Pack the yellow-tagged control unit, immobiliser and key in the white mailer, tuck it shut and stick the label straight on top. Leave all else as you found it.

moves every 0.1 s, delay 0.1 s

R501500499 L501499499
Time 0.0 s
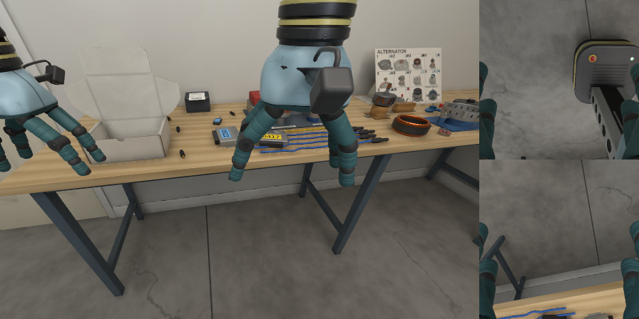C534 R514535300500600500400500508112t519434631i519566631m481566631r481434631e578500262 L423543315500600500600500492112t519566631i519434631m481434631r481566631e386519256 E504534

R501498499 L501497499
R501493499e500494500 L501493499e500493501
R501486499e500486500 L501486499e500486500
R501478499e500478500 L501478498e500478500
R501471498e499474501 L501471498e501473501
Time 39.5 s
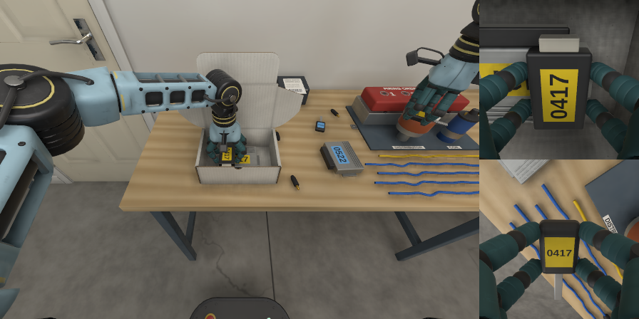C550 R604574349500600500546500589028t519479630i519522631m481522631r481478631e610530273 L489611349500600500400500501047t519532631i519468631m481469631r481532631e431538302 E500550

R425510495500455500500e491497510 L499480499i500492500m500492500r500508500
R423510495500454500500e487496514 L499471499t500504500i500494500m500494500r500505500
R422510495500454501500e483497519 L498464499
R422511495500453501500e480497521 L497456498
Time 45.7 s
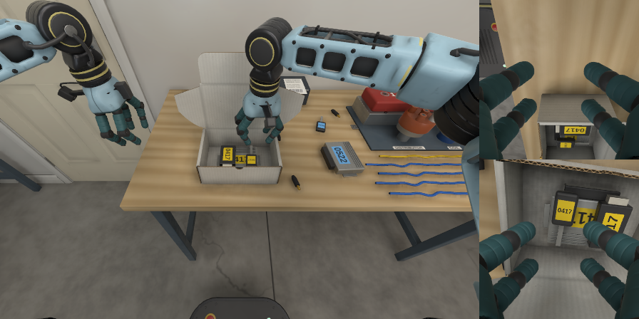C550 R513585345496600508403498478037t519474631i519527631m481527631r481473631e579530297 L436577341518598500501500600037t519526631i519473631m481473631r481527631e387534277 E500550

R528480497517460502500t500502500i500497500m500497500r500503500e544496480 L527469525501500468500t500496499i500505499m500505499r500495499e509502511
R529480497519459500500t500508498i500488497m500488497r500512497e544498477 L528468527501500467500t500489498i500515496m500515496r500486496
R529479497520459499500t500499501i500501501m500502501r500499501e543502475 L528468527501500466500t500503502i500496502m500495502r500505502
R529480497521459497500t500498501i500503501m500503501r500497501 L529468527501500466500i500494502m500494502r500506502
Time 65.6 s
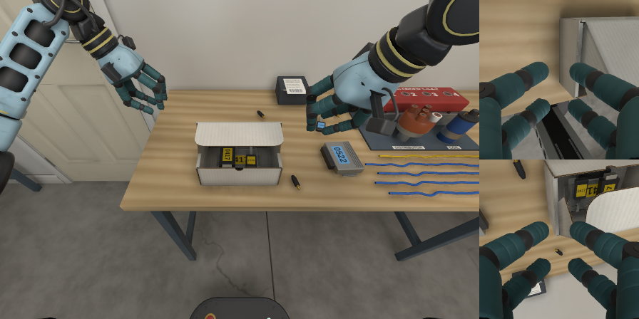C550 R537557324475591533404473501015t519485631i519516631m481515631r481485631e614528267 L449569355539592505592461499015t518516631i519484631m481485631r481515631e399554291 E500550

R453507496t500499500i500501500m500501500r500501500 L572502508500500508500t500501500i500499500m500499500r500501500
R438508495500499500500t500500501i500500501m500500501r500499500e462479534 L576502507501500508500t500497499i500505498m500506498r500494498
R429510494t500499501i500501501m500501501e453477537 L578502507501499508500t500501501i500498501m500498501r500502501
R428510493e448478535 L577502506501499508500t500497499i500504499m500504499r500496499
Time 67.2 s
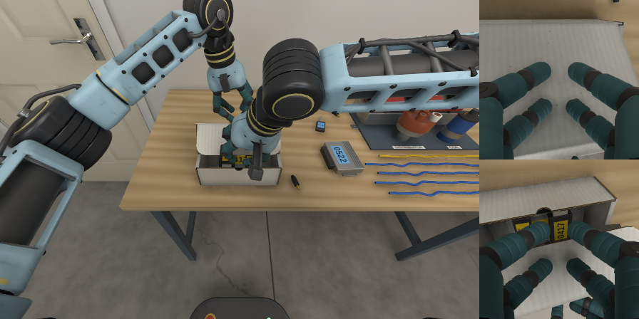C550 R500579322475591533404473500013t519485632i519515631m481514631r481486631e588522289 L497576355521598505598479500013t518515631i519486631m481486631r481514631e433550304 E500550

R500516504 L500502496
R500516505 L500502495
R500516505 L499503495
R499516506r500498501 L499504494
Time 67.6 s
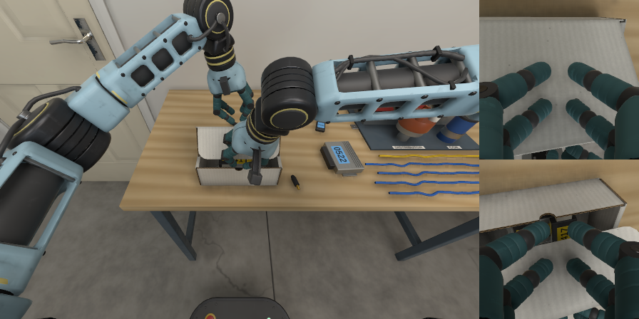C550 R500584324475591533404473500013t519485632i519515631m481514631r481487631e588525291 L497577353521598505598479500013t518515631i519486631m481486631r481514631e432550304 E500550

R499516506 L499505494
R499517506 L500505493
R500517506 L500506493
R500517505r500497501 L500506492
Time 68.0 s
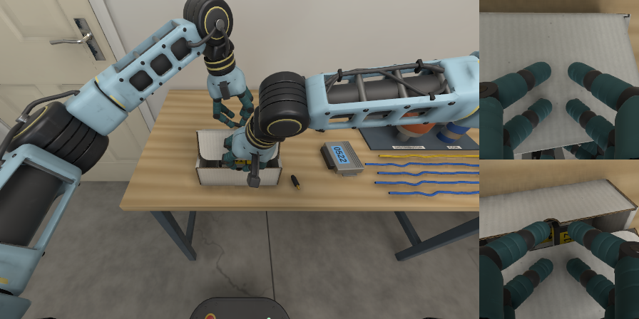C550 R500589325475591533404473500013t519485632i519515631m481514631r481487631e588527292 L497578352521598505598479500013t518515631i519486631m481486631r481514631e431552303 E500550

R500514505 L499506493
R500513504e497504503 L499506493
R500511503 L500507493
R500509502 L500507493
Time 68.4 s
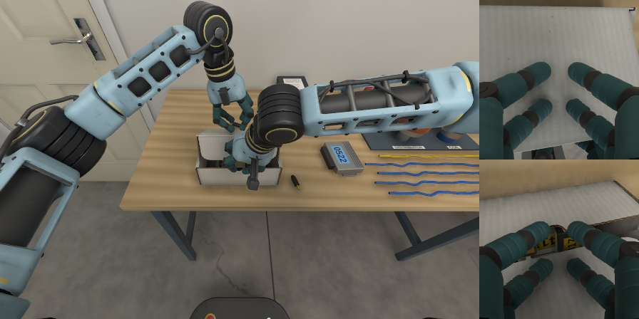C550 R500595327475591533404473501013t519485632i519515631m481514631r481486631e587529293 L497581350521598505598479500013t518515631i519486631m481486631r481514631e429554303 E500550

R500506500r500496501 L500507493
R500504499 L500507493m500499500
R500502497r500497500 L500507493m500498501
R500501497 L500507494
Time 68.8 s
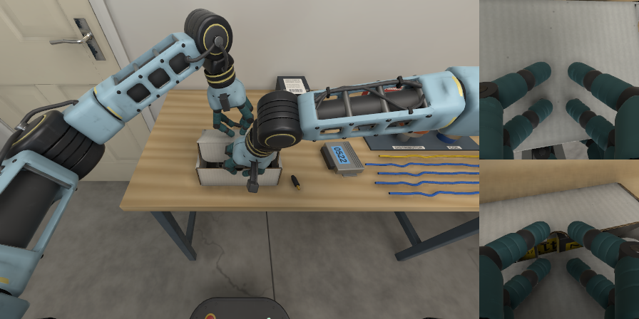C550 R500597327475591533404473500013t519485632i519515631m481514631r481484632e587530293 L497583348521598505598479499013t518515631i519486631m481487630r481514631e428555303 E500550

R500500496 L500508494
R501499494r500501500 L500508494
R504496487 L500507494
R509491481r500502500 L501507494m500497501
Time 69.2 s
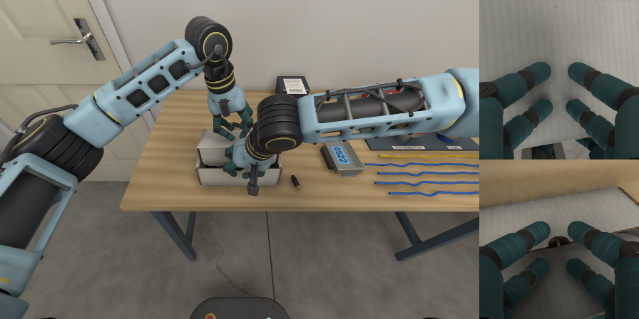C550 R500597325475591533404473500013t519485632i519515631m481514631r481483632e587530293 L497585346521598505598479500013t518515631i519486631m481487631r481514631e426557302 E500550

R518486481m500501500 L501507493
R529483485r500502500 L500507492
R543478492e541497470 L500508492m500497501
R554473497e549502461 L500509491
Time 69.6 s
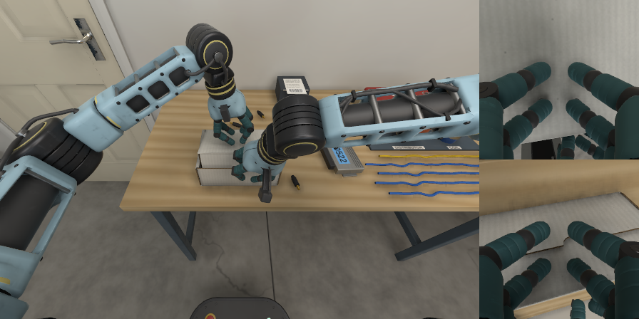C550 R506593320474591533404473500013t519485632i519515631m481515631r481485631e593529290 L497587345521598505598479500013t518515631i519486631m481486631r481514631e425558302 E500550

R561470500e552505453 L500511490
R561471500m500499500e547510452 L500513489
R554475500 L500514490
R542480500 L499514492
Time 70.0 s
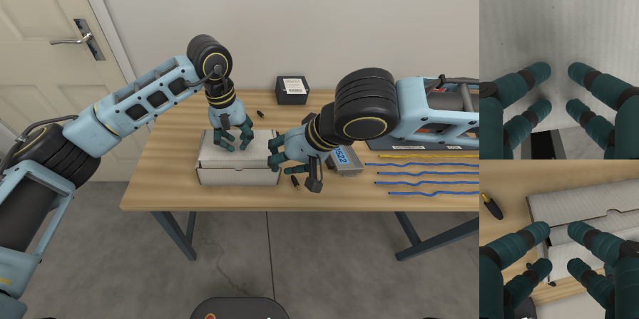C550 R528583321474591533404472500013t519485632i519515631m481515631r481486631e612531272 L497592342521598505598479500013t518515631i519486631m481486631r481514631e423561301 E500550

R526487500 L499513495m500497502
L499512496
R504497499 L499510498
L499508498
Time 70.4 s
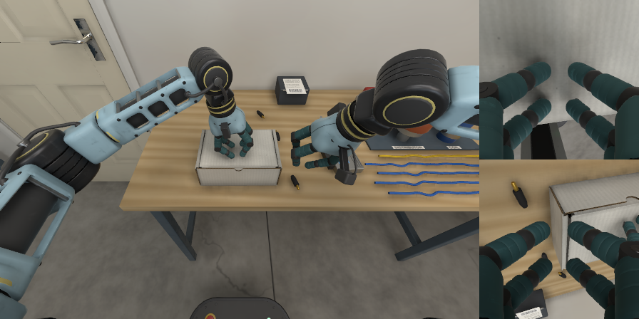C550 R534580321474591533404472500013t519485632i519515631m481514631r481486631e616533266 L497596340521598505598479500013t518515631i519486631m481485632r481514631e422563300 E500550

L499506498
hold
L499502499m500497500
hold
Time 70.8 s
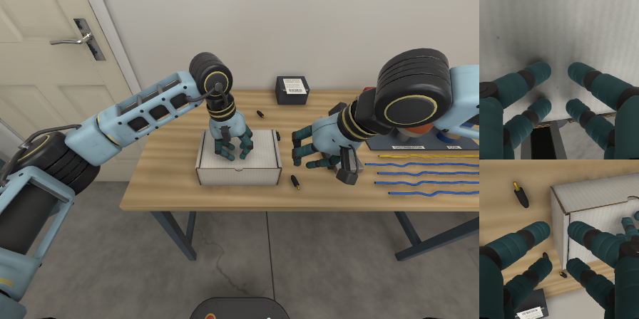C550 R535580321474591533404473500013t519485632i519515631m481514631r481486631e616533266 L497597340521598505598479500013t518515631i519486631m481485632r481514631e422564300 E500550

Lm500497500
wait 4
R498499500
hold
hold
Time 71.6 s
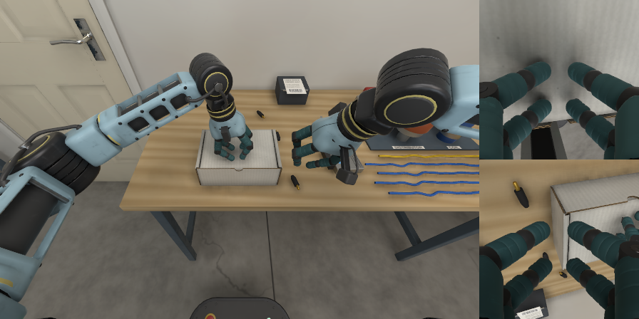C550 R535580321475591533404473500013t519485632i519515631m481514631r481486631e616533266 L497597340521598505598479500013t518515631i519486631m481485631r481514631e422564300 E500550

Lm500497502
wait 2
R503501512505494497500t500489500i500511500m500512500r500489500 L499491499t500505500i500494500m500490501r500506500
R506502526510488493500t500484500i500516500m500517500r500483500 L496482500m500489501
R510505544517480487500 L486478504500500502500m500492500
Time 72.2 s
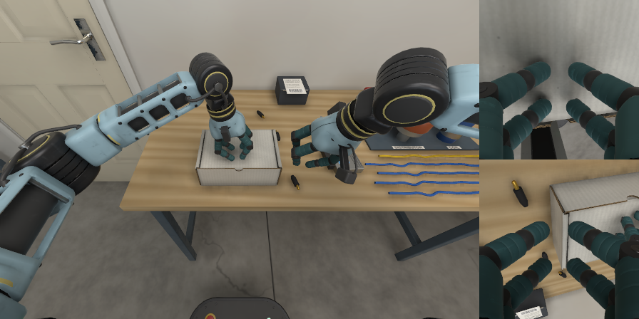C550 R535580323475590535403474497024t519479632i519520631m481519631r481481632e615533267 L497596340521598505598479500018t518517631i519483631m481481632r481517631e422563301 E500550

R513506556522475483500e492500513 L473480508499500504500m500500499
R514507565525471479500e489499516 L456485514499500506500m500503499
R516507570526470475500 L443488518498500507500
R516508572526470472500i500501500 L434490520498500508500e475484493
